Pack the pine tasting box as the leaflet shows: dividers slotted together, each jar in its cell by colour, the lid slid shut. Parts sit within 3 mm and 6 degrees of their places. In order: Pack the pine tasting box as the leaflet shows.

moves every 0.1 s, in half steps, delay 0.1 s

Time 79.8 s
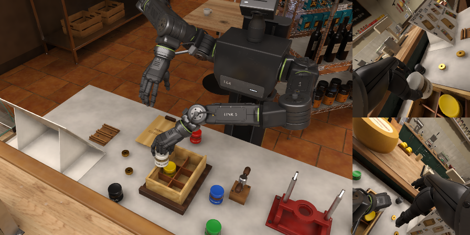C540 R487636435500600500451500413080t513490603i518589604m503590605r489590602l476588586e477597528 L488694429480598493592521533031t513492605i513433605m505462553r492464547l482465542e591641425

L491510470500510500500
L493526471500510500500
L495534481
L499530491
L501520498
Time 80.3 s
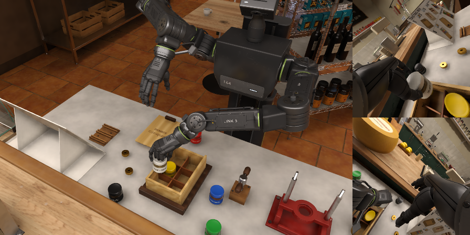C540 R487636435500600500451500413080t513490603i518589604m503590605r489590602l476588586e477597528 L486697424480598495594520528031t513492605i513433605m505462553r492464547l482465542e590644425

hold
hold
L504498502
hold
hold
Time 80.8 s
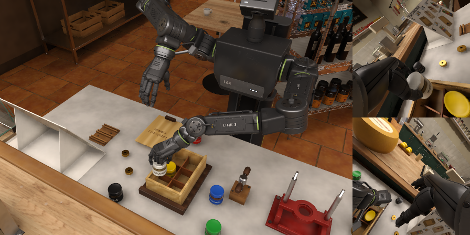C540 R487636435500600500451500413080t513490603i518589604m503590605r489590602l476588586e477597528 L486700423480598495594521528031t513492605i513433605m505462553r492464547l482465542e590646425

L505512498
L506530492503502499500
L506554492
L505572493e490538504
L504574500
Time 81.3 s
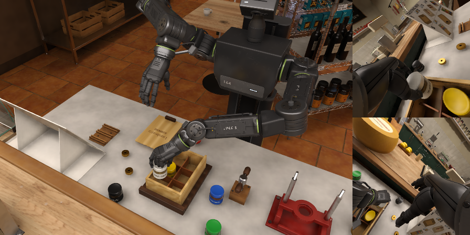C540 R487636435500600500451500413080t513490603i518589604m503590605r489590602l476588586e477597528 L486704422481598496594520527031t513492605i513433605m505462553r492464547l482465542e590648425

L504570502
L504558502
L504548502
L504536502
L504526502
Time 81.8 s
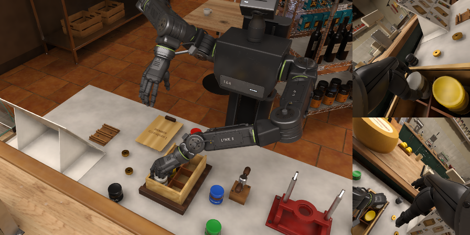C540 R487636435500600500451500413080t513490603i518589604m503590605r489590602l476588586e477597528 L486718422481598496594520527031t513492605i513433605m505462553r492464547l482465542e588656426

hold
hold
hold
hold
Lt501493500i500506500
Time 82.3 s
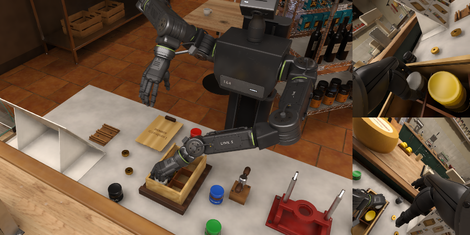C540 R487636435500600500451500413080t513490603i518589604m503590605r489590602l476588586e477597528 L486722422481598496594520527031t513492605i513433605m505462553r492464547l482465542e588659427

Lt500501500i500501500
Li500499500
Lt500502500i500499500
L504496502i500499500
L507488503
